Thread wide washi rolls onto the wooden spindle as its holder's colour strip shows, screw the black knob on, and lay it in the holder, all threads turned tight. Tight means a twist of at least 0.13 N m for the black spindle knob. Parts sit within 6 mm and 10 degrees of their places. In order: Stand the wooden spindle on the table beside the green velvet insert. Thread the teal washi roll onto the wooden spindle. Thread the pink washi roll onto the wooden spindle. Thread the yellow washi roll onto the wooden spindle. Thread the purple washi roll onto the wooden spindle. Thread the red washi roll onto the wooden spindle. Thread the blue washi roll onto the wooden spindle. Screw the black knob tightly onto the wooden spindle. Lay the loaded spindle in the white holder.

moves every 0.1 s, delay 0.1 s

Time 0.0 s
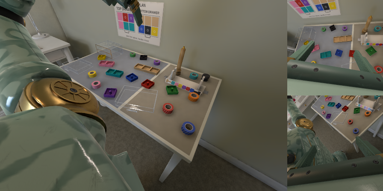C546 R541518247456562564589523539110e604537179 L486519364518568571573539444110e411515327 E559545

hold
B501501504
B504502513
R499500500 L499500500 B508505527
B512508541
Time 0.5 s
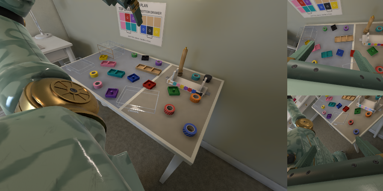C546 R541518247456562565589523539110e603537178 L486519364518568571573540444110e412515328 E559545

B515510553
B518512563
B520514571
B521515576
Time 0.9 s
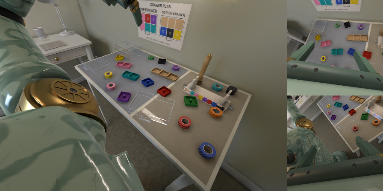C546 R541518247456562565589523539110e604537179 L485519364518568571573540444110e411515327 E559545

B522516578
R499499500 B522516577
B521515575
B519513569
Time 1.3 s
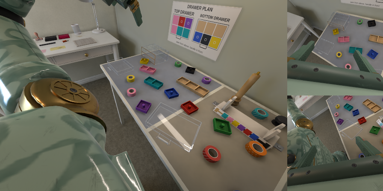C546 R541518247456562564589524539110e604537179 L485520364518568571573539444110e411515327 E559545

B517512562
B515510551
B511508539
L500499499 B507505525
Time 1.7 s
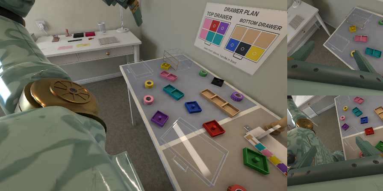C546 R541518247456563564589524539110e604537179 L485520363518568571573539444110e411515327 E559545

B503502512
hold
hold
hold
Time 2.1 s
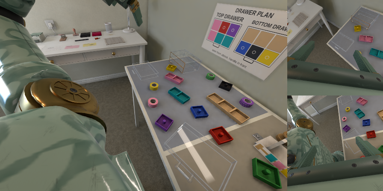C546 R541518247456562564589523539110e604537179 L486519364518568571573540444110e411515327 E559545

hold
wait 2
E494500
E473500
E441500
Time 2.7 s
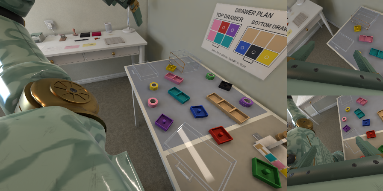C546 R541518248455562564589523539110e604537180 L485519364517568571573540444110e411515327 E559545

E406500
E380500
E366500
E369500
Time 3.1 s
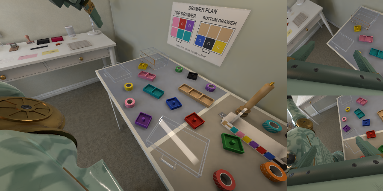C546 R533518259438562547572523565110e614537214 L443519352494568573587540470110e384515294 E541545

E387500
E419500
hold
hold
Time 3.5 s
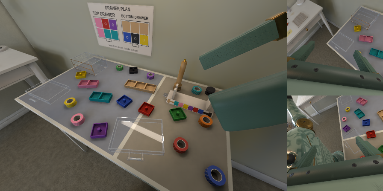C546 R513518271423562511532523592110e606537270 L390519309460568561591540515110e367515230 E512545

hold
hold
hold
hold
hold
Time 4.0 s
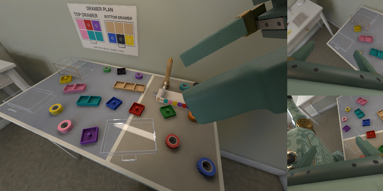C546 R510518272422562506526523594110e603537278 L385519301456568558589540521110e367515221 E508545

R502504511500503498460 L505507500499504499460
R505509524500507497460 L510515500498508498460
R508515539499511495462 L515525500496512497466
R510518549499513493500 L519532500495516496500
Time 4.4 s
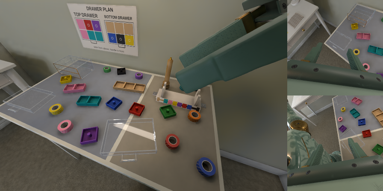C546 R512522281425566512535523591064e605537276 L388525302464571560592538511061e365520222 E508545

R511520554499514493500 L522535500494518495500
R511520554499515493500 L522535500494518495500
R511521554499516492500 L522535499494518495500
R512521555500516492500 L522535498494518495500
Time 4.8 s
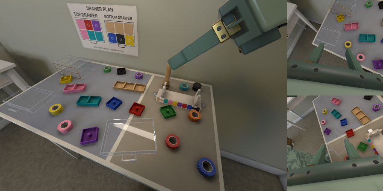C546 R516530304437573525555520581051e606536275 L398540302485578561594531484061e362530220 E508545

R511520555500516492500 L522535498494518495500
R512520555500516492500 L522534498494518495500
R512520554500515492500 L522534498494518495500
R512520554500515493500 L521534498495518495500e500509496
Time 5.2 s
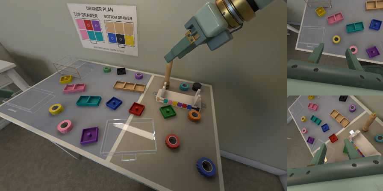C546 R520538324450579535571514569051e604534277 L406553301503583556589523461061e363533217 E508545

R512520555500516493500 L521535498495518495500
R512520554500516492500 L521535497495518495500
R512520554500515492500 L521534497494518495500
R512519552500515493500 L521533497494518496500
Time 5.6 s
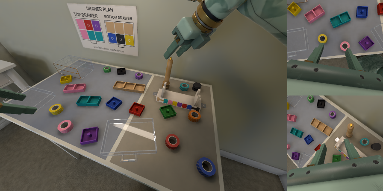C546 R526548349469585544587506549051e593531282 L416570300525586544575512435061e362536217 E508545

R510515543500513494500 L520534497494518496500
R507510531500509495500 L520533496495517495500
R503505516501505497500 L516527496496514496500
R501501506501502499500 L512519497497511497500
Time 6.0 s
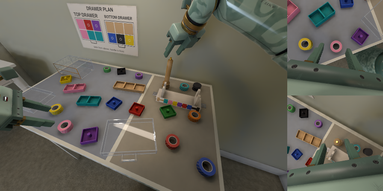C546 R529552363481587546593501538051e586530285 L423582299539587532559503420061e362536221 E508545

L507510498
hold
hold
hold
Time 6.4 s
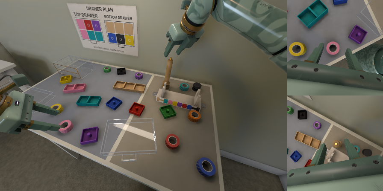C546 R529552363482587547593500537051e584530286 L426586299542586527553500415061e362537224 E508545

hold
hold
hold
L500498499
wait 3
R499512503
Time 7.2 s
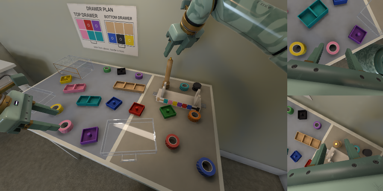C546 R529552363482586547593500537051e584530286 L426585299542587527553500415061e362537224 E508545

R499525506e499519503
R500533506 L500500500
R500531503
R500522500
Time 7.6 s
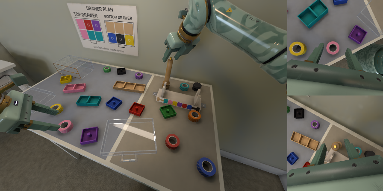C546 R528563365482587546593500537051e584538286 L425585299542587527553500415061e362537224 E508545

R500513499
R500505499
hold
hold
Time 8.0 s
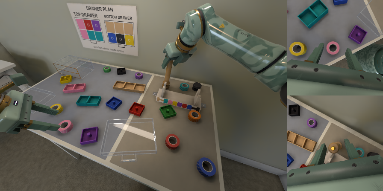C546 R528568366482586547593500537051e585540287 L425585299542587527553500415061e362537224 E508545

R500500499500500500469
hold
hold
hold
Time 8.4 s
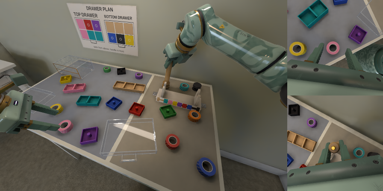C546 R528568366482586547593500537024e585540287 L425585299542587527553500415061e362537224 E508545

R501497500
R501487500
R500474500
R499459499
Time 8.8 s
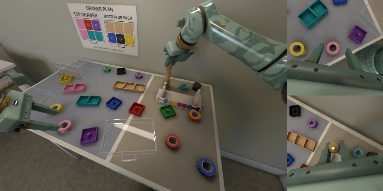C546 R529563366482587547593500537024e584537287 L425585299542587527553500415061e361537224 E508545

R498449497
R494449487
R489457475
R483474461
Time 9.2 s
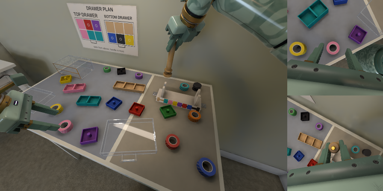C546 R526544360482586547593500537024e583525285 L425585299542587527553500415061e362537224 E508545

R479489452
R477498448e511500496
R476501447
R475503447
